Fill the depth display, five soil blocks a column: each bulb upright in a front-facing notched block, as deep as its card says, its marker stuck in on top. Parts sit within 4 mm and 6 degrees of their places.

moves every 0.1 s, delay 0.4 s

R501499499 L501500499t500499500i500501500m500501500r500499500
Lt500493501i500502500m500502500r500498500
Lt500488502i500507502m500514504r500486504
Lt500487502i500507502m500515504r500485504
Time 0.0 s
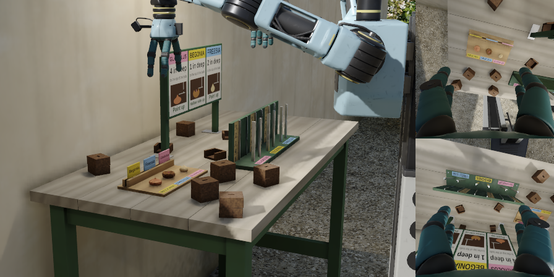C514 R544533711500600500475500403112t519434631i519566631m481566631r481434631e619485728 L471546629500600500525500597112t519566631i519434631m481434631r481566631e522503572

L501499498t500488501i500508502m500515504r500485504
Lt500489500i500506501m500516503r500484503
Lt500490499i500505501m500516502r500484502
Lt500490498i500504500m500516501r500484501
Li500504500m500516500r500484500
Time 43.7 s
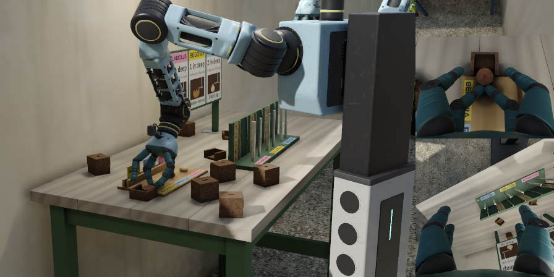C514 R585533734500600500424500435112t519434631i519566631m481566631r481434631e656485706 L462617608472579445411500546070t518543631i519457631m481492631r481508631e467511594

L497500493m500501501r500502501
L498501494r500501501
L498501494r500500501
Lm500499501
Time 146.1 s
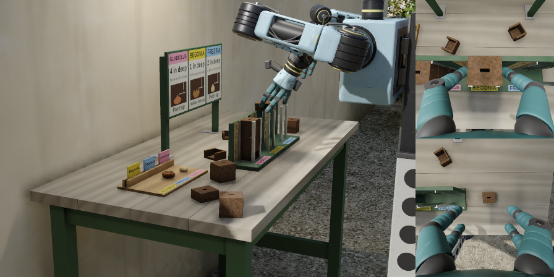C514 R590566781476596511542500591074t519455631i519545631m481545631r481455631e678528779 L552585711454586521542501591051t519534630i519466631m481408615r481592615e530515644

L501506499502500504500
L502505498502500505500
L501505498502500504500
hold
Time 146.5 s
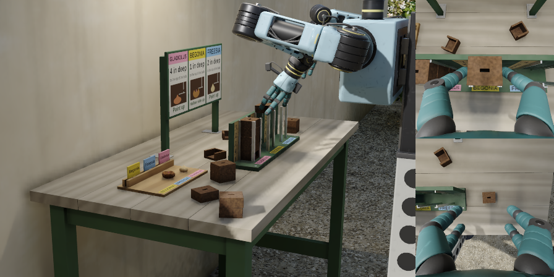C514 R590566781476597511542500591074t519455631i519545631m481545631r481455631e678528779 L552588711452585521542501591051t519534630i519466631m481408615r481592615e531515645

hold
hold
L501505499
L501511499
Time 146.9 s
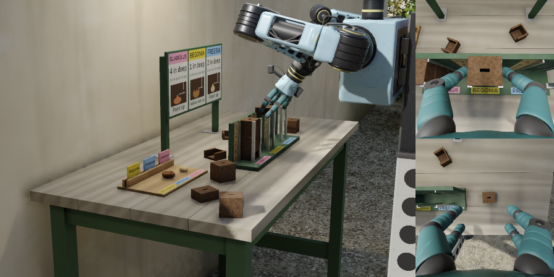C514 R590566782476596511542500591074t519455631i519545631m481545631r481455631e678528779 L552589711448583523542501591051t519534630i519466631m481408615r481592615e531516647

L501518499
L500522499500500501500
L500524498
L501524498
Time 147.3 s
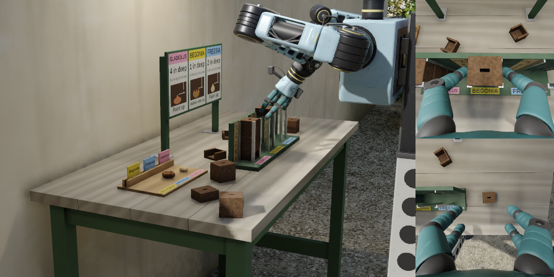C514 R590566781476596511542500591074t519455631i519545631m481545631r481455631e678528779 L552590711448583523542501591051t519534630i519466631m481408615r481592615e531516647

L501524498
L501524499
L500525499
L500524499
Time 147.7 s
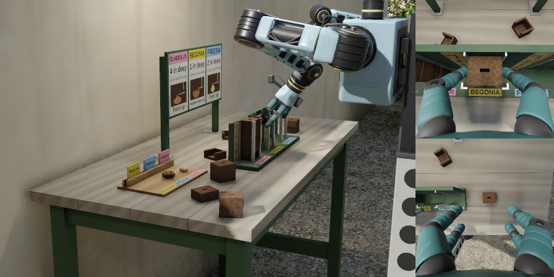C514 R590566781476597511542500591074t519455631i519545631m481545631r481455631e678528779 L552598711448582523542502591051t519534630i519466631m481408615r481592615e532520650

L500524498
L501524498
L500523499
L501521499
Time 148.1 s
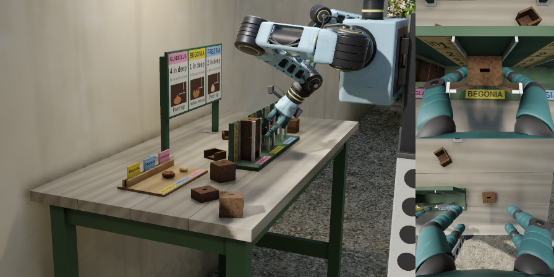C514 R590566781476596511542500591074t519455631i519545631m481545631r481455631e678528779 L552607711448582523542502591051t519534630i519466631m481408615r481592615e533525652

L500516499
L501511499
hold
hold
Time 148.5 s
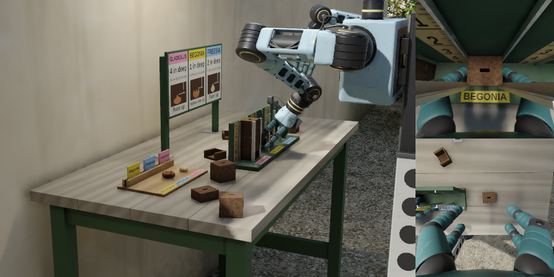C514 R590566781476596511542500591074t519455631i519545631m481545631r481455631e678528779 L552616711448582523542502591051t519534630i519466631m481408615r481592615e534531654

hold
Lt500512500i500487500
Lt500518499i500485499
Lt500523498i500485499
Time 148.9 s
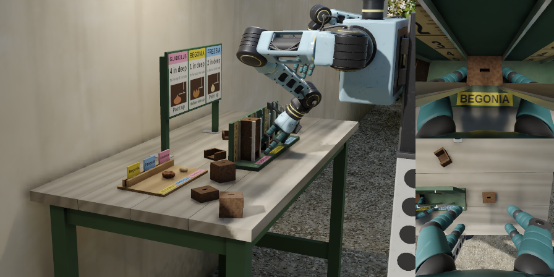C514 R590566781476596511542500591074t519455631i519545631m481545631r481455631e678528779 L552619711447582523542502591051t519534630i519466631m481408615r481592615e534533655

Lt500506500i500493499
Lt500494501i500501500
Lt500489501i500504500
Lt500492501i500505501
hold
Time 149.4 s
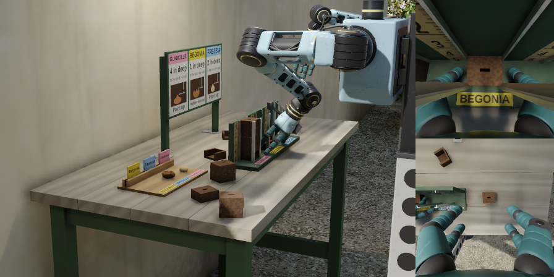C514 R590566782476597511542500591074t519455631i519545631m481545631r481455631e678528779 L552619711448582523542502591079t519550630i519455631m481408615r481592615e534533655

Lt500498500
hold
hold
L500493498
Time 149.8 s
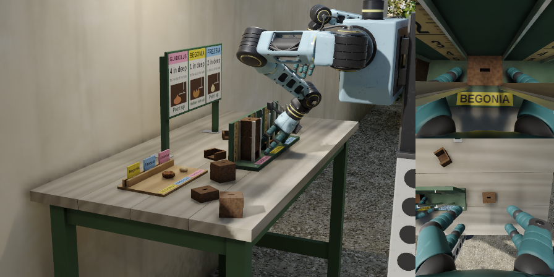C514 R590566781476596511542500591074t519455631i519545631m481545631r481455631e678528779 L552619711448582523542502591072t519543630i519456631m481408615r481592615e534533655

L500485498e499489498
L500470499e498480496
L500458499t500501501
L500449500
L500446499
